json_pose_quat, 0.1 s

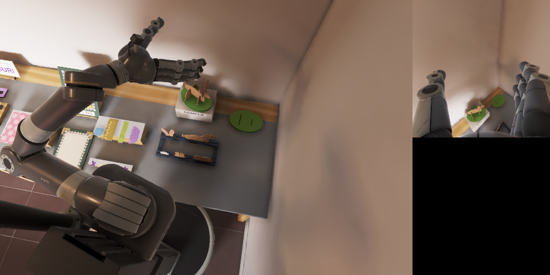R 504 73 683, 90 -36 -25, -41 -90 -16, 152, tips 0 -92 176, 30 90 178, 0 90 178, -30 90 178. Base. Camera 76 -244 1308, 33 17 -93, 46 -89 0
{"arm": {"position": [0.504, 0.073, 0.683], "rotation": [0.066, 0.762, -0.213, 0.608], "gripper": 0.152, "thumb": [0.000, -0.092, 0.176], "index": [0.030, 0.090, 0.178], "middle": [0.000, 0.090, 0.178], "ring": [-0.030, 0.090, 0.178]}, "base": [0.000, 0.000, 0.000]}

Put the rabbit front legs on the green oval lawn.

{"arm": {"position": [0.506, 0.073, 0.682], "rotation": [0.066, 0.762, -0.213, 0.607]}, "base": [-0.031, 0.000, -0.001]}
